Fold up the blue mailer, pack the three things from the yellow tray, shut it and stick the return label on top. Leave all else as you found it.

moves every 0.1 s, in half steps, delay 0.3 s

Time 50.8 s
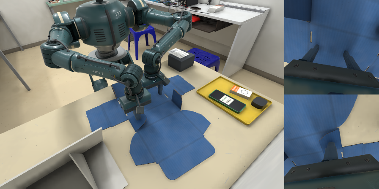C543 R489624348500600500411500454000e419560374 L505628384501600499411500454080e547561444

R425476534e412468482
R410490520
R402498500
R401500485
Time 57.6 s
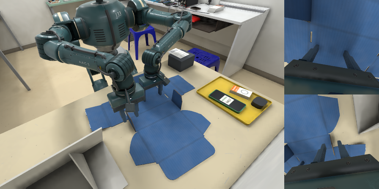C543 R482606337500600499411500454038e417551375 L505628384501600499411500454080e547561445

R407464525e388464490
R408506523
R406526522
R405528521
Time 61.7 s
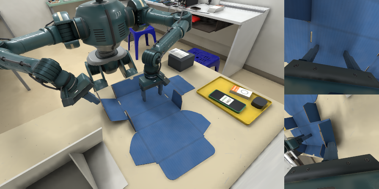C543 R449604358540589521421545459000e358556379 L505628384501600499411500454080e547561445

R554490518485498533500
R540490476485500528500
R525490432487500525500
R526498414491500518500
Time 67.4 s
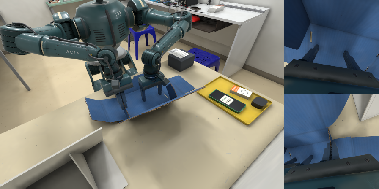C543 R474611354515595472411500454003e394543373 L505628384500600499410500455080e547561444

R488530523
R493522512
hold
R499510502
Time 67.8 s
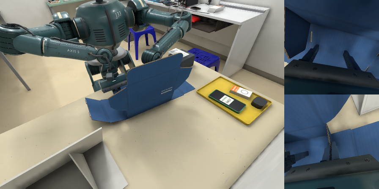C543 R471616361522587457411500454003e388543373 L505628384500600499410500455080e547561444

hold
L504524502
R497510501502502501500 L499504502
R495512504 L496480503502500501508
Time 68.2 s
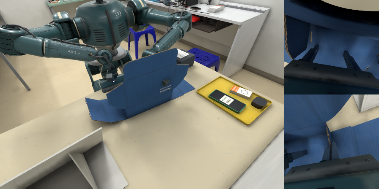C543 R470617362522588457411500454003e388544373 L505628384500600499410500455080e547561444

R494512503502504501500 L492442511
R493510505 L490412519500502500500
R494508503 L489406528500516500500
L492412532500532500500e510452519
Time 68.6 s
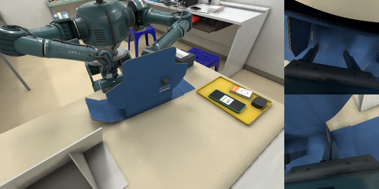C543 R470618363522588457411500454003e388544373 L504625384500600500410500456084e547560444

L501430532500548500500e515462524
L512452529500562500500e515480522
L517474523502570501500e516496520
L518488517502574501500e516502517
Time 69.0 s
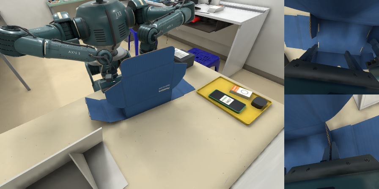C543 R469618363521588457411500455003e388544373 L502605391500600499404500471088e550551448

L520494513500576500500e516506517
L522498514500578500500e516508517
L523502517500578500500e518510521
L523506521500576500500e521512525
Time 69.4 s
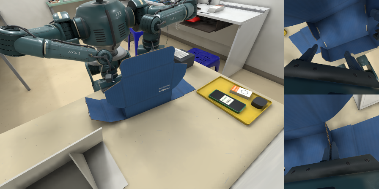C543 R469618363521588457411500455003e388544373 L506599396500600500403500525088e553548453

L525520534500576500500e524516531
L526536541500572500500
L516544529500544500500
L505544512
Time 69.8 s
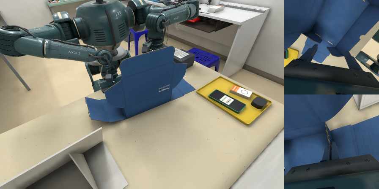C543 R469618363521588457411500455003e388544373 L511600400500600500433500574088e557550458

L503532495500502500500
L507520483
L511512474
L516516470
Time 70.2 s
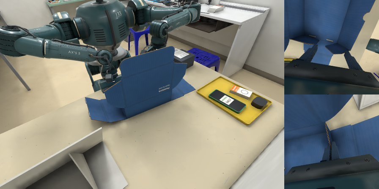C543 R469618363521588457411500455003e388544373 L514609405500600500455500589088e562556463

L518520467
L517526468
L516532470
L511534474
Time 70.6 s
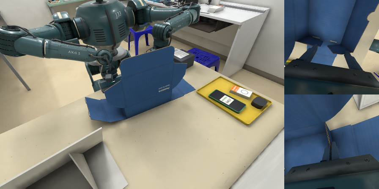C543 R469618363521588457411500455003e388544373 L516609400499600501456499590088e561557461

L501532482
L490528485
L483528484
L483528486
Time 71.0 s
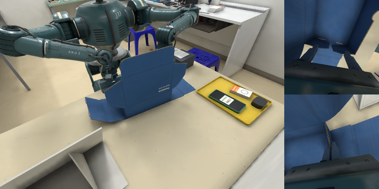C543 R469618363521588457411500455003e388544373 L519610394499600500456499590085e559558458

L490528493
hold
hold
hold
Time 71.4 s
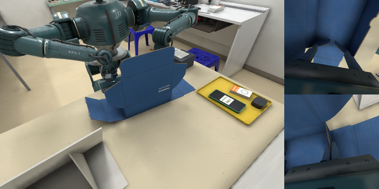C543 R469618363521588457411500455003e388544373 L516610392500600499456501590087e557558455

R500506500502500501515 L500526500504500502492
hold
hold
hold
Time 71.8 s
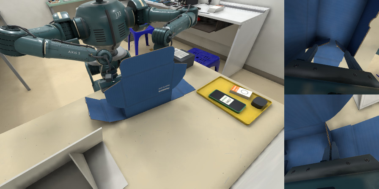C543 R469618363521588457411500455003e388544373 L516610392500600498456502590086e557558455

hold
R502502496
R499480502505502503500e497482505 L499522497
R493442510515504506500e489462512
R481424510524504511500
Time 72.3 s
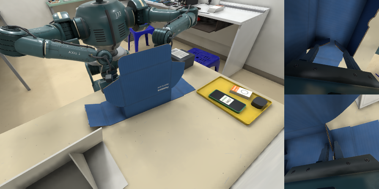C543 R469619364521588457411500455018e388544373 L516611392500600499456500590079e557558455

R463436501533502515500
R446460487536500513500
R428484473530500503500
R418500463522498496497
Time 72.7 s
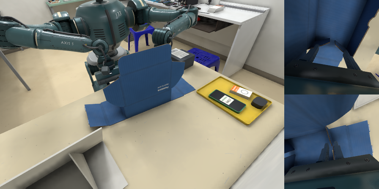C543 R465607366515594469410500457018e385538375 L516611392500600499456500590079e557558455

R414504458520498497500
R414504456520498497500e426522524
R416502457518500496500
R423512461519500494500
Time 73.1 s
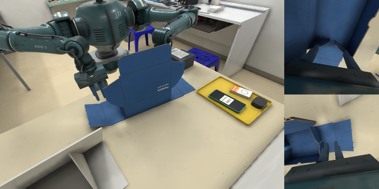C543 R449603360514599490410508457018e370542377 L516611392500600499456500590079e557558455

R434534467520498488500
R458558477519498481500
R487580491516500475500
R512570504513500475500
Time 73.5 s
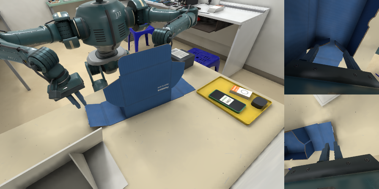C543 R431605351519598505411519458015e355548382 L516611392500600499456500590079e557558455

R526532511510500481500
R535502512508502481500
R538492514510502478500
R537488515512500477511e500502500
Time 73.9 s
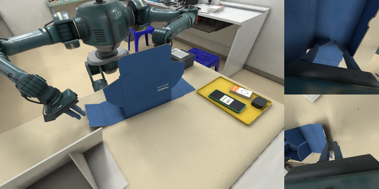C543 R429618351536592517417539461015e349557385 L516611392500600500456500590079e557558455

R535482514511500479500
R537478515509500480523
R537482515510500478500
R537486515510500481537
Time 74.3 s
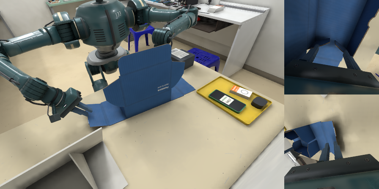C543 R437616354550583523424555465015e349558385 L516611392500600500456500590079e557558455

R538490514508500486500
R542492516506500489540
R541496517504500493536
R541498517502500496535
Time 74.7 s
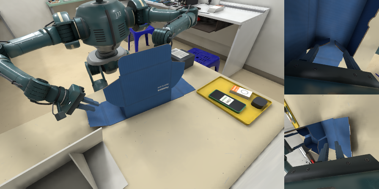C543 R445612358562573529434568469025e349560384 L516611392500600500456500590079e557558455

R542498518
R541498517499500502500e523488487
R537498515498500508500e528478486
R534498514496500512500
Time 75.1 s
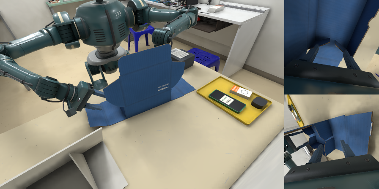C543 R454611362565570530437572470061e353561382 L516611392500600499456500590079e557558455

R532502513493500512500
R534502514492500514496
R535496514491500520500
R535494514490500522493
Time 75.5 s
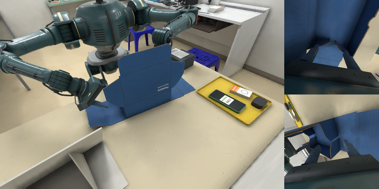C543 R462610366561574528433567468074e359557379 L516611392500600499456500590079e557558455

R535498514491500520500
R527506512491500520497
R513514505488500527500
R504520500486500531497e558462497
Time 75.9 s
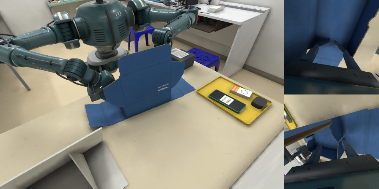C543 R469609369549584523424554464066e369551375 L516611392500600499456500590079e557558455

R501526498485500533500e562464499
R496534498486498534494e563470502
R491542495486498534500e560482503
R488548493488500530492e556496501
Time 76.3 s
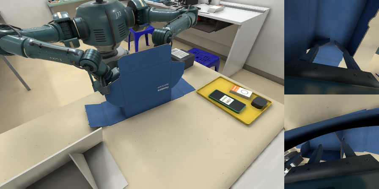C543 R472611371530594513414533460060e381543374 L516611392500600499456500590079e557558455

R482558491489500528500e547502500
R481566492492500519492
R502504496503500499500 L503504495
R501506494502500501508
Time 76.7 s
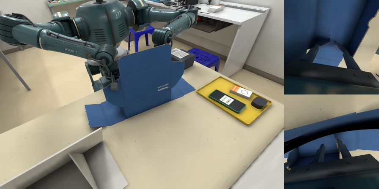C543 R470613370506600502410507458044e394537375 L516611392500600499456501590079e557558455

R499508493497500501500 L500506496500500500500
L499508502
R500498500
hold
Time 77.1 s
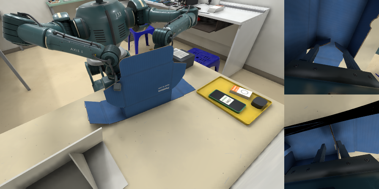C543 R470614368499600499409499458043e399536376 L516610391500600499456501590079e557558455

L495516504
L494526506503498499500
L494530508
hold
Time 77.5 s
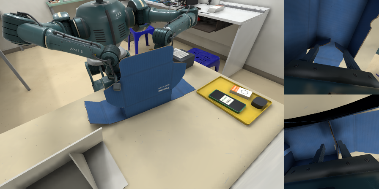C543 R470614369500600499409500458044e398536375 L516610391500600499456501590078e557558455

hold
hold
hold
R501494498
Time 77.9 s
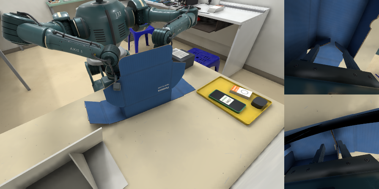C543 R470614369500600499409500458044e398536375 L516611391500600499455501589077e556558455

R501458498e494478508
R498420499500500500526e485462515
R494402499e479458518
R491408500503498499500e478466515
R495444502
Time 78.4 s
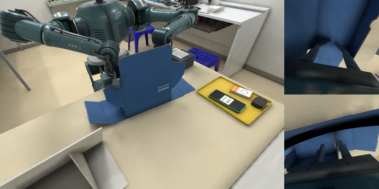C543 R469608369501600499409500458044e398534376 L516611391500600499455501589077e556558455

R498482499
hold
hold
hold
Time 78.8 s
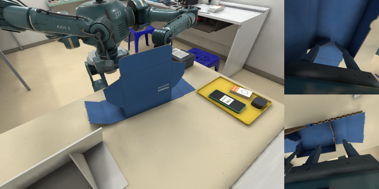C543 R468592369501600500410501457070e393526379 L516611391500600499455501589077e556558455

hold
R482506491501500498460
R460510481501500498460
R436514470502500496460
R422516463503500495460e419520502
R413518460503500495460e412524507
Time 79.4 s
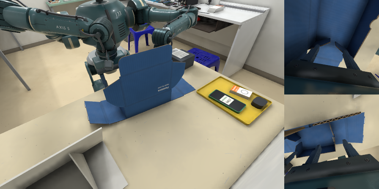C543 R466592368502600500410501457068e392527379 L516611391500600499455501589077e556558455

R414518458503500495460e415528511
R415526459504500493500e420534514
R419534461505500491500
R424542464506500489500
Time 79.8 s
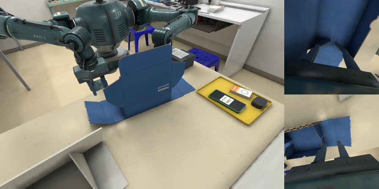C543 R450595361505600502410505457032e375532379 L516611391500600499455501589077e556558455

R432554466507502488500
R457572479507500488500
R484584491507500488500
R500574500505500491500
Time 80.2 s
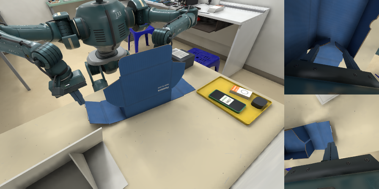C543 R431602352512599505411513457000e358541383 L515611391500600499455501589077e556558455

R505556503503500495500
R506530501
hold
hold
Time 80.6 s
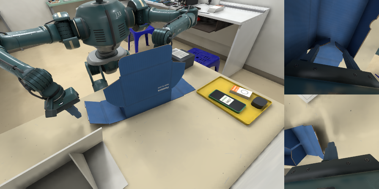C543 R426619350521597510412523458000e352550384 L515611391500600499455501589077e556558455

hold
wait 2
R500498500 L498528508
hold
hold
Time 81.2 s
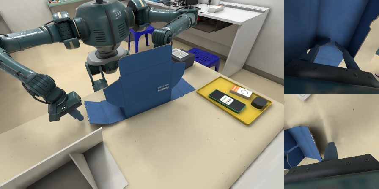C543 R426622350522597510412524458000e352551383 L515611391500600499455501589077e556558455

hold
R516500509505502491500
R532496517508502481500
R538488518511500476500
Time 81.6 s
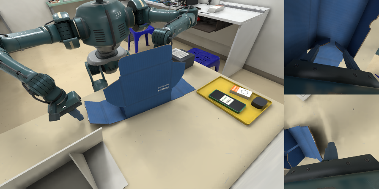C543 R426622350522597510412524458000e352551383 L515611391500600499455501589077e556558455

R537480515511500474500
R536476517513500475500
R537476515512500477500
R534486514511500476500
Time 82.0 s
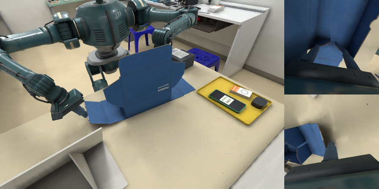C543 R433620353536592516417539461000e351553384 L515611391500600499455501589077e556558455

R528494511511502476510
R520490509511500479509
R517480507510500481522
R522476510507500483500
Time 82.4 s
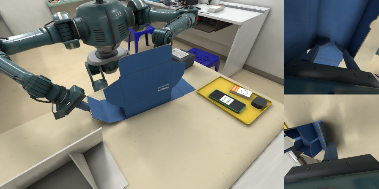C543 R440616357552582523426557465000e350556384 L515611391500600499455501589077e556558455

R524476511505500487528
R529478513505500491500
R534484514503500495540
R537494515502500496540
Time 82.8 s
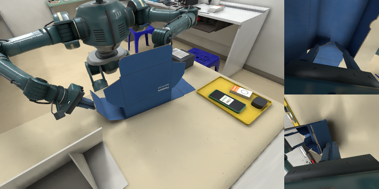C543 R444611359562573528434569469008e348558385 L515611391500600499455501589078e556558455

R537500515502500496540e517494489
R539506516501500498540e524492485
R537508515500500500539
R522508510
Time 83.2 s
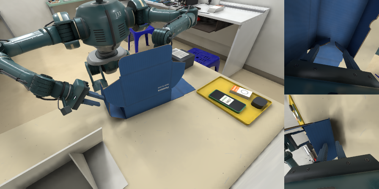C543 R451608362566569530437572470031e350558384 L515611391500600499455501589077e556558455

hold
hold
hold
R518502509499500506500
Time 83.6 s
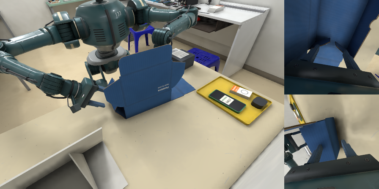C543 R456609365566569530438573470067e354557381 L515611391500600499455501589077e556558455

R533500518496500512500
R538502518495498513500
R533504515494498515496
R533502515492498519500
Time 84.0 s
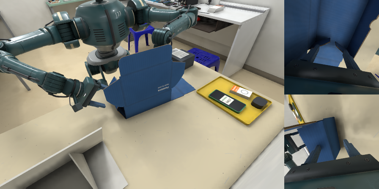C543 R459609366564571529436571470075e355556381 L515611391500600499455501589077e556558455

R534498516488500523494e555454486
R536498517489500521500e560452489
R536500517491498520500
R522508510489498524500
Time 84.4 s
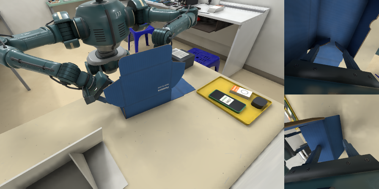C543 R466609369555580526428561466066e364551377 L515611391500600499455501589077e556558455

R508516502486500531495
R501522498485500533500
R499528497485500533494
R496532495485500533500
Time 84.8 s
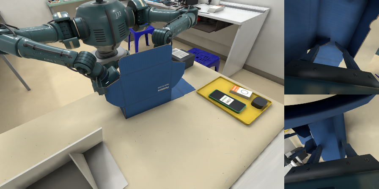C543 R472609372540590518419544461062e377542375 L515611391500600499455501589077e556558455

R491534495485500533490e567476506
R488532493486500531500
R486532492489500526490
R484532491494500515500e518514496
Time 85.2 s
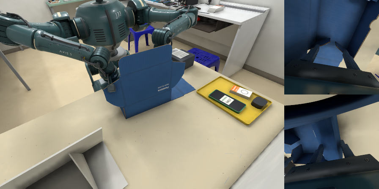C543 R471615372516598507411517458051e390536375 L515611391500600499455501589077e556558455

R481526490499500506489e490526490
R484512491
R484502491500500500478
R489496494
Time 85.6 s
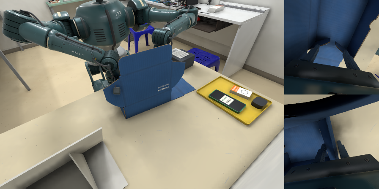C543 R468620370501600500410501457034e400534376 L515611391500600499455501589077e556558455

R496496495 L501528507503500499500
R500496496
R504494497
hold
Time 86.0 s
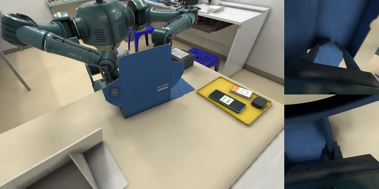C543 R466621370502600500410502457013e397536375 L515611391500600499455501589077e556558455

R504496497500500500500
hold
hold
hold
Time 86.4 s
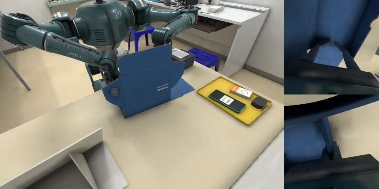C543 R466621370501600500409501458011e397536375 L515611392500600499455501589077e557558455

hold
hold
hold
hold
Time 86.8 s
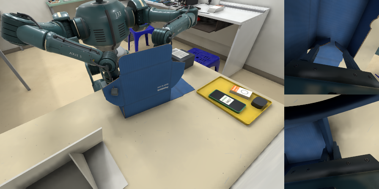C543 R466621370500600500409500458011e397536375 L515611392500600499455501589077e557558455

hold
hold
R502502496501498498516
R499504493
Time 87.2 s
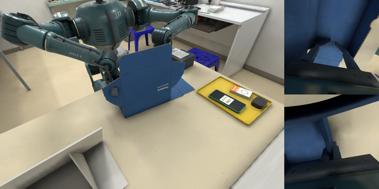C543 R466621370500600500409500458010e397536375 L515611392500600499455501589077e557558455

R493504492 L502528505
R492504494
R493500496
R495496497500500500481
